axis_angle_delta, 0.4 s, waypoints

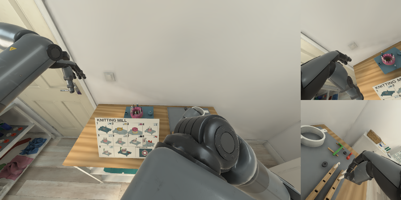R 11 -576 946, 0 0 -100, -84 -55 0, 0, tips 23 38 124, 24 54 123, 6 44 75, -13 41 67. L 603 -232 1331, 0 1 -100, -65 76 0, 96, tips 17 13 122, 29 -106 123, 6 -107 125, -18 -107 121. Base. Head -58 42. Camera 94 -71 1587, 39 -63 -67, -85 -53 0

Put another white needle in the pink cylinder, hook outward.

right position: 8.4 -4.9 2.0; rotation: 0.01 -0.01 1.00 27.7; thumb: 0.0 0.5 -0.1; index: -0.1 -0.5 -0.2; middle: 0.0 0.0 0.0; ring: 0.0 0.0 -0.1
left position: 0.1 0.0 -0.1
base: 0.0 0.0 0.0
